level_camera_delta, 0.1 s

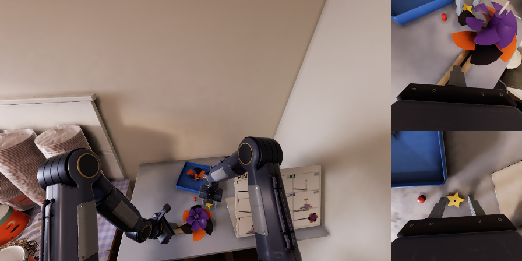R 76 779 429, 0 100 0, 98 0 -22, 56. L -101 761 311, 44 82 37, 64 0 -77, 0. Base. Camera 793, 0 57 82, 100 0 0

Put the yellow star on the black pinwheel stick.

R500500500500500500479 L500502500499500500501 B500500500
